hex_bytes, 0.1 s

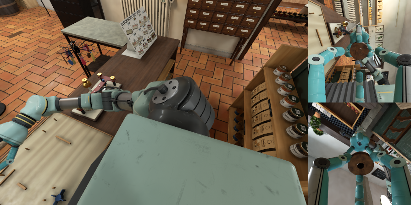R -523 406 62, -33 0 -95, 94 10 -32, 46, tips 0 -28 146, 28 16 146, -29 17 146. L -542 404 2, 33 0 95, -40 -91 14, 74, tips 0 45 147, 39 -23 147, -39 -22 147. Base. Head -71 53. Camera 654, 0 80 60, 100 0 0

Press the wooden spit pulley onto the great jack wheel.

800800800800800800C758008008008008008008008008008008008008008008007A6800800800800800800800800800800800800800800
